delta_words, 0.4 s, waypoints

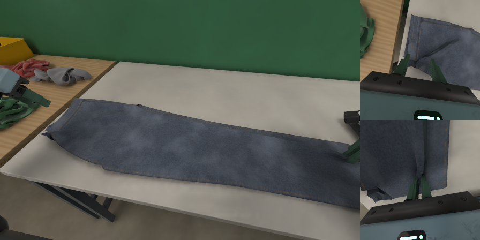R 505 386 229, 1 100 -1, 18 1 98, 8. L -418 262 338, 7 91 41, 98 1 -18, 50. Base. Head 10 45. Camera 1224, 0 71 71, 100 0 0

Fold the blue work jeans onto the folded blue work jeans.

R up 3 near 2 tipaway 0 close 1 L right 0 B500500500 E500500
